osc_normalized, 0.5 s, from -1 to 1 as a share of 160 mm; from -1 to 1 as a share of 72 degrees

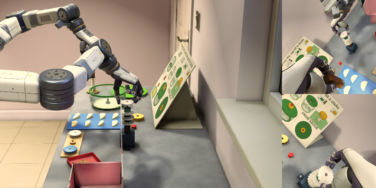R 602 101 187, 0 1 -100, 97 26 1, 45, tips 14 16 125, 24 75 125, 6 75 125, -10 41 59, -22 40 54. L 449 325 266, 0 0 -100, -91 42 0, 18, tips 16 -30 124, 24 -63 125, 6 -63 125, -10 -43 56, -22 -42 51. Base. Camera 622 -1368 736, 2 94 -34, 100 -2 0

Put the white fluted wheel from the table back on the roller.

[-0.001, -0.001, -0.017, 0.000, 0.000, 0.000, 0.38, 0.000, 0.000, 0.000, 0.000, 0.000, 0.000, 0.000, 0.000, 0.000, 0.000, 0.000, 0.000, 0.000, 0.000, 0.000, 0.000, 0.000, 0.000, 0.000, 0.000, 0.000, 0.94, 0.000, 0.000, 0.000, 0.000, 0.000, 0.000, 0.000, 0.000, 0.000, 0.000, 0.000, 0.000, 0.000, 0.000, 0.000, 0.000, 0.000, 0.000]
